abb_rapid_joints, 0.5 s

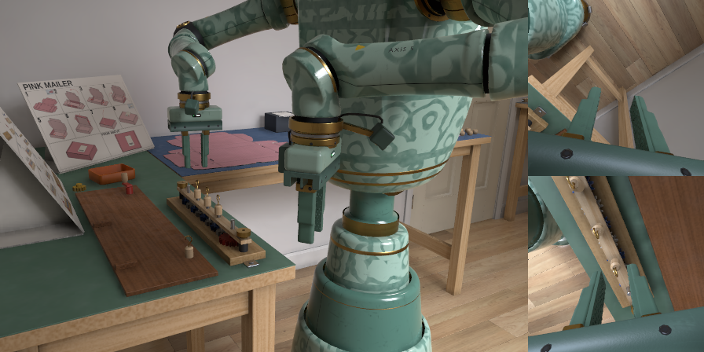R joints 69 49 -91 124 95 -100 28, 345 -188 139, 0 0 -100, 98 -18 0, 26. L joints 55 65 -72 125 98 -101 -139, 349 279 153, 0 -1 -100, 76 65 0, 35. Torso joints 394. Base. Camera 694 790 403, -45 -85 -28, -88 47 1
T_ROB_R: MoveAbsJ [69.1,49.0,-91.0,123.9,95.0,-99.7,27.5], vmax, fine, tool0;
T_ROB_R: g_MoveTo 26.2;
T_ROB_L: MoveAbsJ [55.2,64.5,-71.9,125.0,97.9,-101.4,-138.8], vmax, fine, tool0;
T_ROB_L: g_MoveTo 34.8;
Set_torso [393.7];
Set_base [0.0,0.0,0.0];

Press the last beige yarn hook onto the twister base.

T_ROB_R: MoveAbsJ [72.0,42.4,-91.8,119.8,98.2,-100.7,51.6], vmax, fine, tool0;
